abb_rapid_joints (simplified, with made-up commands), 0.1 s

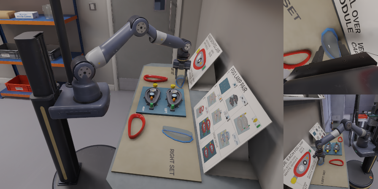R joints -19 64 46 0 70 -51, 648 203 40, 0 0 -100, 94 -35 0, 49. Torso joints 542. Base. Camera 307 -953 625, 6 85 -52, 100 -7 -1
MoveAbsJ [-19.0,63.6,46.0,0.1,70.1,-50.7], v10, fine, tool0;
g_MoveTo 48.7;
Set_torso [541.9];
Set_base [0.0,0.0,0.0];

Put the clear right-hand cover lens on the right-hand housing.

MoveAbsJ [-18.7,60.3,47.6,0.1,71.8,-51.0], v150, fine, tool0;
g_MoveTo 42.0;
